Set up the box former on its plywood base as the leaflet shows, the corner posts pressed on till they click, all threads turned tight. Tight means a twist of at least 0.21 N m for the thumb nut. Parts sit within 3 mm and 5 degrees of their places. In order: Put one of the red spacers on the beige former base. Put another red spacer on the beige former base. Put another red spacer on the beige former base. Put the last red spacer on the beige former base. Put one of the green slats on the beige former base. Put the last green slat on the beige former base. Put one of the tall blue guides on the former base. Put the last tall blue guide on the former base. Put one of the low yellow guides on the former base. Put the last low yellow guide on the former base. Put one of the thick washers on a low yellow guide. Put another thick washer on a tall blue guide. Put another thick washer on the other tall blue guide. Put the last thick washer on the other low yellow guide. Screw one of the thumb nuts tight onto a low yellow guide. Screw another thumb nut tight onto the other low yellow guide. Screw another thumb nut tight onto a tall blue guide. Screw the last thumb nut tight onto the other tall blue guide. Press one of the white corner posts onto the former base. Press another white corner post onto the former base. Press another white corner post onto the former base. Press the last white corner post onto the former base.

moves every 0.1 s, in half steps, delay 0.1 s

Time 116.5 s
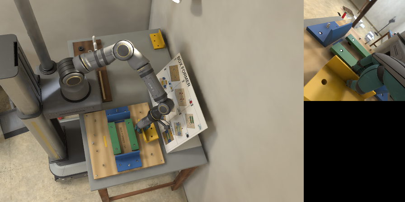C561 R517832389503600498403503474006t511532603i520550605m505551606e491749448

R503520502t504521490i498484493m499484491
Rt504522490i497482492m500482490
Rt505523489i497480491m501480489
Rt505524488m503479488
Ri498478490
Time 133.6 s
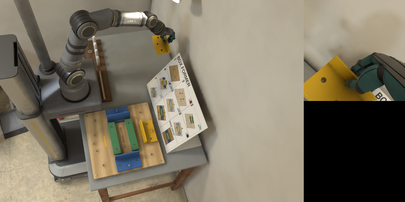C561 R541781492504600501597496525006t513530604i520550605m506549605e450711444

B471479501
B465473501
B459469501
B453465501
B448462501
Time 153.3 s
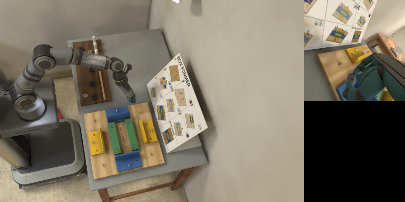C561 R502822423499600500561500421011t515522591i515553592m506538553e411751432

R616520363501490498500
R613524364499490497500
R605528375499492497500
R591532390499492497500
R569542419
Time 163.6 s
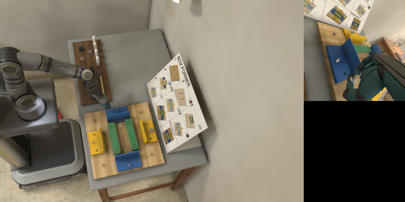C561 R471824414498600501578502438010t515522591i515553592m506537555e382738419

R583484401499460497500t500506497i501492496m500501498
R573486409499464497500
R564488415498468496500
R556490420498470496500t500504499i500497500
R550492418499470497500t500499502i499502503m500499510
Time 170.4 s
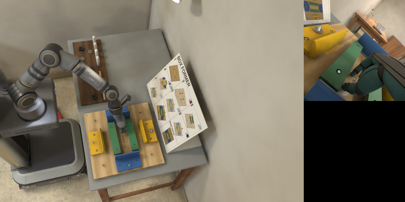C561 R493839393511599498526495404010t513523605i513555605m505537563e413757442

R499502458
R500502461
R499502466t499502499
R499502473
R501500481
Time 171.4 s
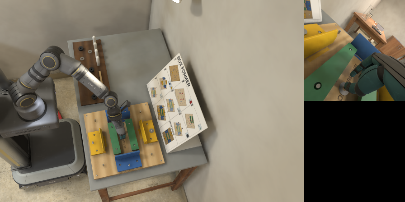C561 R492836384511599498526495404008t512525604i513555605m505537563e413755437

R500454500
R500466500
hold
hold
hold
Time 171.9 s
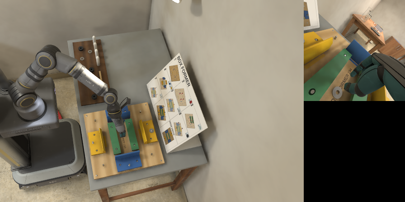C561 R492830384511599498526495404009t512524604i513555605m505537563e411753436

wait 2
Rt501496501i500505501
Rt500487502i499516502
Rt500475501i499522501
Rt501471499i500523499
Rt501478498i501520497
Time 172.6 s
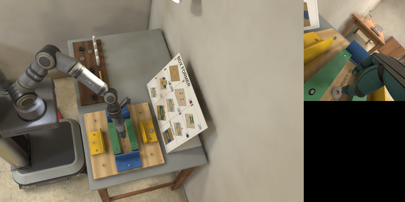C561 R492830384511599498526495404034t512508606i512572607m505537563e411753436

Rt500487498i501513497
hold
Rt500497499
hold
hold
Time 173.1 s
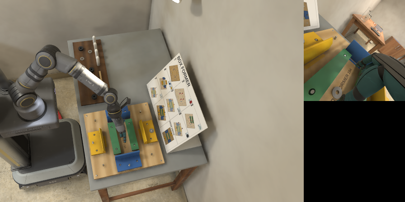C561 R492830384511599498526495404061t513489603i513589604m505537563e411753436

hold
R500476500t500508501i500497501
R499458504501502503500t500511499i500492501
R497460515503506514500t500514493i500489496
R495482526504512522500t500513487i500488490
R495524526504510522500t500509490i500490489
R498558518t499502500i500497499m500500499
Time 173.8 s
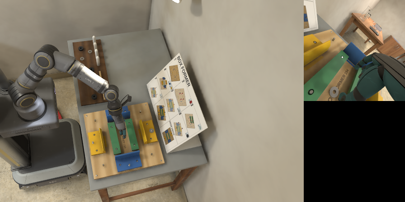C561 R492825386507600498524497403039t513505598i513576601m505537563e410752436

R497574508t500499499i500500498
R499570502t500500498
R498548499t500503498i500497497
R500528500t500500499i500500498
R500512500t500501499i500501500
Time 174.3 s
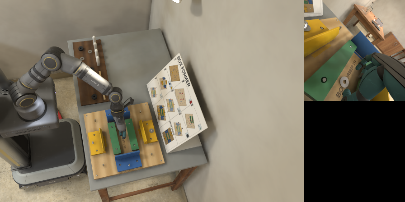C561 R491837388500600500521500402032t513509593i513571595m505537562e415757438

Rt500503499i500498500
Rt500500498i500498497m500500501
Rt500501500i500498500m500500501
R500500500t500500499i500500498
R500510500t500504499i500497499
R500520500502502501500t500503499i500497498
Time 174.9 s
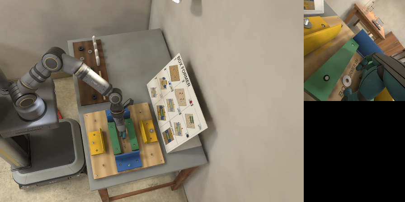C561 R491838388500600500521500402030t513510592i513569593m505537563e416758438

R500528500t500503499i500497499
R501528498t501504500i501495500
R501520498500500500500i501495500
R501512498i501495500
Rt500502500i500495500
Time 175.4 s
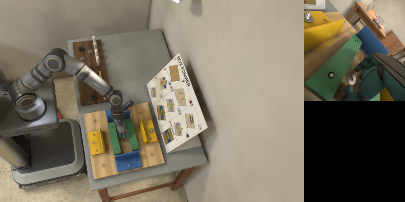C561 R491842388500600500520500402022t514516591i514563592m505537563e418760438

Ri500495500
Rt499497500i500495500
Ri501495500
Ri501495500
R500500500i501495500
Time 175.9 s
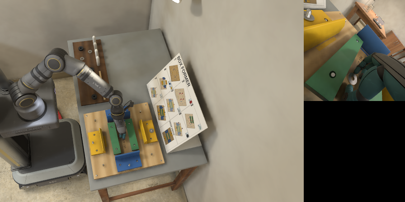C561 R491843388500600500521500402019t513514591i515556592m505537563e418760438

Ri500495500
Ri500495500
Ri500495500
Ri501495500
Ri501495500
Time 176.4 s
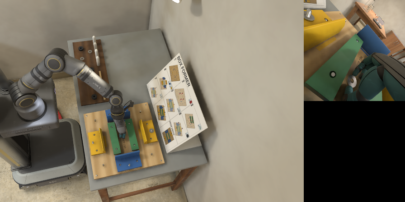C561 R491843388500600500521500402017t513514591i515549592m505537563e418760438

Ri501495500
Rt500502499i500499499
Rt500505499i500498498m500500498
Ri500498497m500500497
Rt501504499i501496497
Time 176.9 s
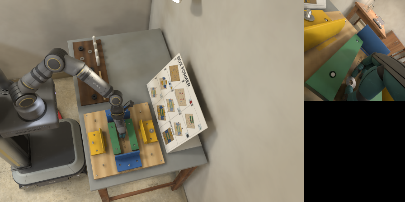C561 R491843389500600500521500402015t513514591i516546592m505537562e418760438

Ri501494496m500500497
Rt500504499i501493496m500500497
Ri502492496
hold
Rm500500497
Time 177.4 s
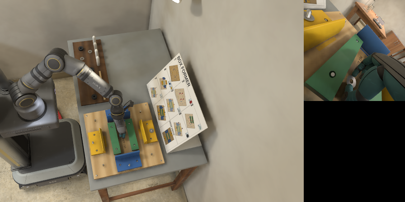C561 R491842389500600500521500402013t514517591i515548592m505537558e418760438

R501498498
R500476500
R501450498500498500500i499492495m500500498
R503422492500492500500
R505408482500482500500
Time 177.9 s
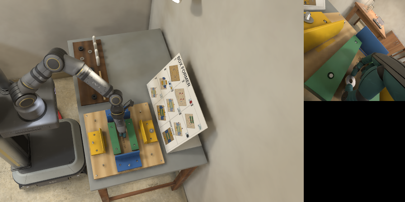C561 R491839388500600500521500402013t514517592i516548593m505537554e415757437

R510418463500464500500
R512436446500446500500
R518456430500428500500m500501499
R519468421500418500500
R521476422500418500500
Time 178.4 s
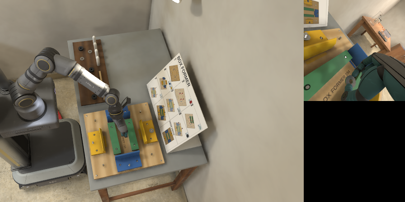C561 R493826380499600501548501413013t514517592i515548593m505538553e410750427

R520482424499422497500
R518486430499428497500t500506498i501493498
R517488432499432497500
R517490435499432497500t500501501i499502503m500499510
R518492433501432498500t501504501
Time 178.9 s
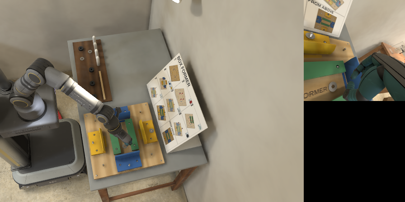C561 R496823368499600500582501442003t514523590i517539589m505538553e408748413

R517496435501432498500t501504501
R513498451501450498500t501505500
Rt500505500
Rt500506500
Rt500506500
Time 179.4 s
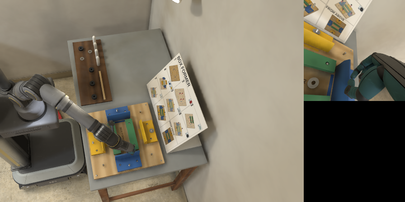C561 R499822357499600500597501477000t515528591i516542591m505537562e408751397

Rt500505500
Rt500505500
R500498500500502500500t500500499i499504500
R497494508500512500500t500493500i499509500
R496488517500524500500t500488500i499514500
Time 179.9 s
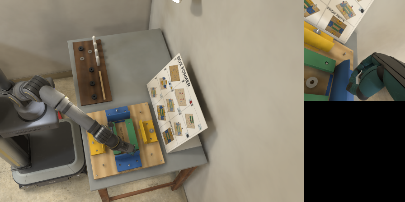C561 R499822357500600500597500477000t515532591i516546592m505537563e408751396

R492490526500538500500t499486501i498514500
R491496535500550500500
R489506538500558500500
R488512540500562500500t500498499
R488516540498564499500
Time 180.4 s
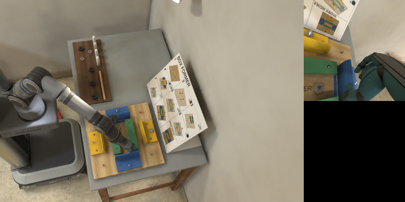C561 R497822363500600501586501449018t514518591i514560592m505537563e408748408

R488520540498564499500
R489526538498560499500
R491532535498554499500
R493542529500544500500
R496552521500534500500
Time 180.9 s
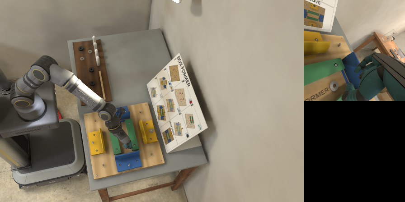C561 R495827370500600500561500421018t514518590i514560592m505537563e412750421

R496558514499522502500
R497558508
R499544502
R500526500
R500512500
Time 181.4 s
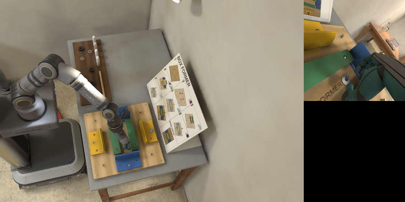C561 R495837372500600500553500415018t514518590i514560592m505537563e416754425

hold
hold
hold
R502512497
R503522492
R504530491
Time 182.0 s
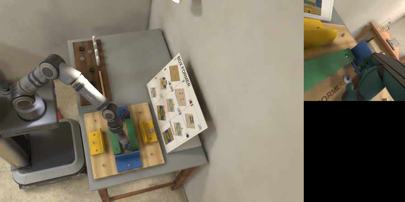C561 R495837372500600500553500415018t514518590i514560592m505537563e417755425

R503528492
R502522497
R501514498
hold
hold
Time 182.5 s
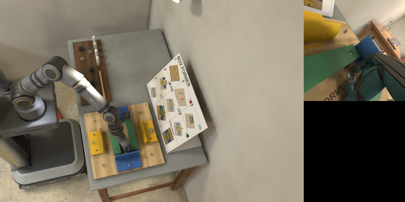C561 R495842371500600500553500415018t514518590i514560592m505537563e419757425

hold
Rt500503500i500497500
Rt501505500i501495500
Ri501495500
Ri501495500
Rt500502500i500495500
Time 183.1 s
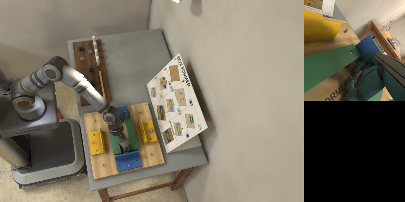C561 R495843371500600500553500415011t515523591i515555592m505537563e419757425

Ri500495500
Rt499499499i500498499m500500499
R500502500t500502498i501497497m500500497
Ri501497498
Rt501505499i501496499m500500497
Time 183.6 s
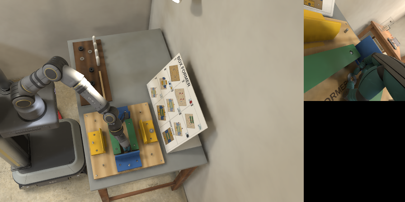C561 R495843371500600500553500415010t515523590i515554591m506537560e419757425

Rt500504499m500500497
Ri501495498
Rm500500497
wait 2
R500494500m500500498
R500486500
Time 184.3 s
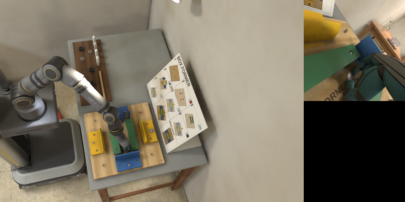C561 R495842371500600500553500415010t515523591i515554592m506537556e419757425

R500478500
R501472498
R501470498
R500470500
R500478500
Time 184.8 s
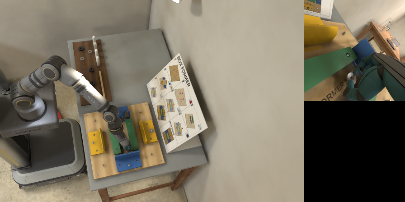C561 R495838371500600500553500415010t515523591i515554592m506537554e417755424

hold
hold
hold
hold
R500476500
R501454498
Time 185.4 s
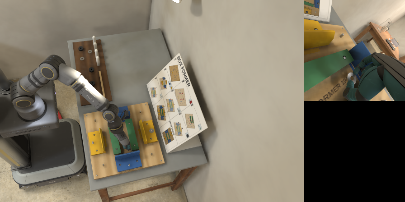C561 R495836371500600500553500415010t515523591i515554592m506537554e416754424

R502432494500492500500
R503426488500482500500
R507438476500468500500
R509454465500454500500
R512470457500444500500
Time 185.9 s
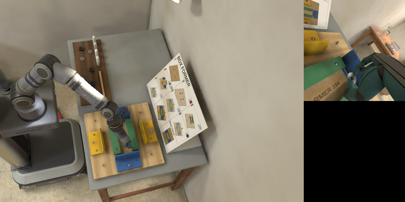C561 R495825369500600500561500421010t515523591i515554592m506537554e411750419

R514480454501436498500
R513488451501434498500i500495498
R514492450501432498500
R514496450501430498500
R516498448501428498500
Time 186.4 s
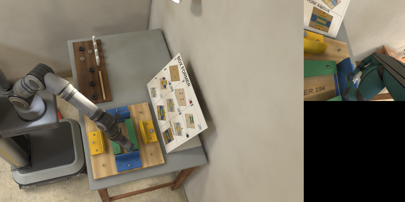C561 R498822360499600500588501452009t515523591i515553592m506537554e409750403

R517502446501426498500
R517504446499426497500
R516510448499430497500
R512516453499436497500
R509528461501446498500
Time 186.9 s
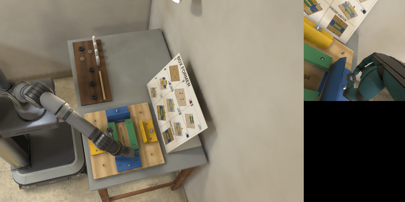C561 R501823350499600500600501497009t515523591i515553592m506537554e410759386

R507540468501456498500
R504550479
R503552488
R502540497
R500524500500498500500
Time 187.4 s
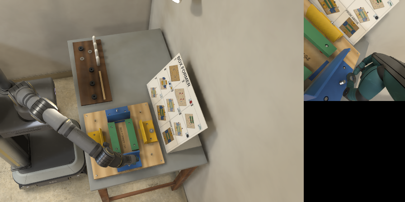C561 R502831345500600500598500520009t515523591i515553592m506537554e413768379

R500510500
hold
hold
hold
R502504501
R504508501
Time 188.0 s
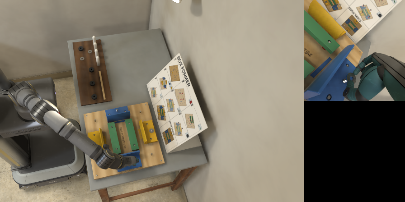C561 R502833345500600500598500521009t515523591i515553592m506537554e413769379

R504512501
R503514499
R500514500
R500514500
R500516500
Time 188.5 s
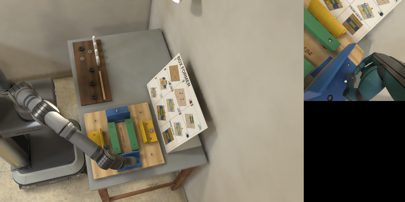C561 R503835345500600500598500521009t515523591i515553592m506537554e414770378

R502516501
R501518503
R501518503
hold
R500508500
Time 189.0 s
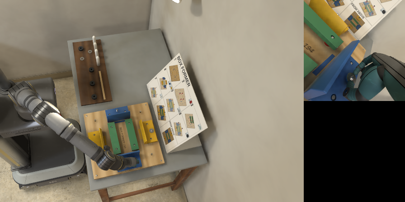C561 R503839345500600500598500521009t515523591i515553592m506537554e414771378

hold
hold
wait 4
R499500502
hold
hold
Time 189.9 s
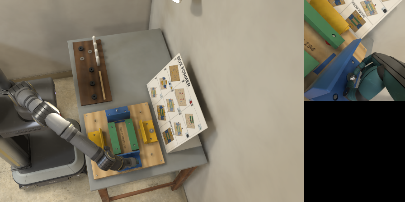C561 R502839345500600500598500521009t515523591i515553592m506537554e414771378

hold
Ri501496499
R500498500t500501500i500499500
Rt500499500i500501500
Rt500498500
R500494500t500497500i500503500
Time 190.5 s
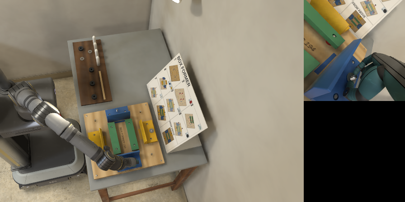C561 R502839345500600500598500521010t515523591i515554592m506537554e414771378

R502488501t499494501i499507500m500500503
R502468501t499495500i499507500m500500505
R499444504m500500505
R496420524m500500505
R490404551
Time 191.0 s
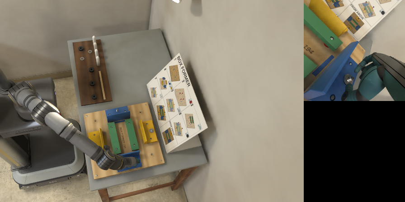C561 R502834346500600500598500521020t514517591i514561592m506537559e413768379

R485410591
R479426625m500500501
R474446651
R470462663
R465472667
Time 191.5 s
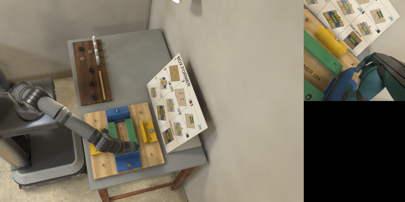C561 R499819365501600500598500520020t514517591i514562592m506537562e405752391

R463478667
R460484668
R457488669
R453492668
R448494665
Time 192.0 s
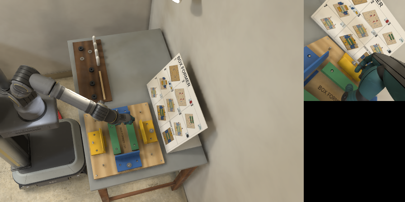C561 R493816394501600500598500520020t514517591i514562592m506537562e396743404

R442496663
R438498661
R434500660
R429502657
R424504654
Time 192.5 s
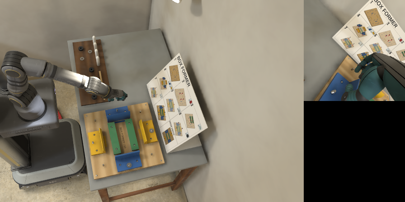C561 R481815428500600500598500520020t514517591i514562592m506537562e383738417

R418506652
R413508649
R409510646
R404512643e454502529
R401514641
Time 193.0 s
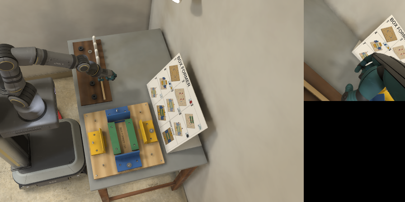C561 R467816454500600500598500521020t514517591i514562592m506537562e374737422

R397518636
R396522635
R393528631
R393532628e496506531
R395536625e478514555
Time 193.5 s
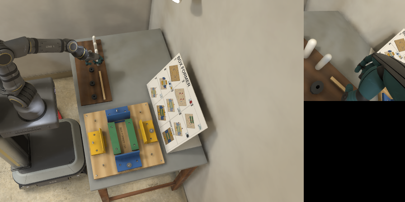C561 R445821482500600499598500521020t514517591i514562592m506537562e368738428

R398544617
R413564598
R430584576
R454590547
R476584522
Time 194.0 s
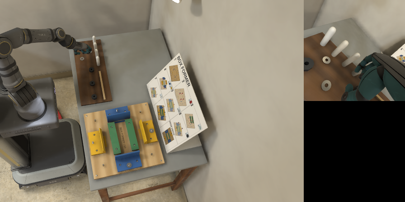C561 R430829501501600500598499520020t514517591i514562592m506537562e361743440

R490560508
hold
R501514498
hold
hold
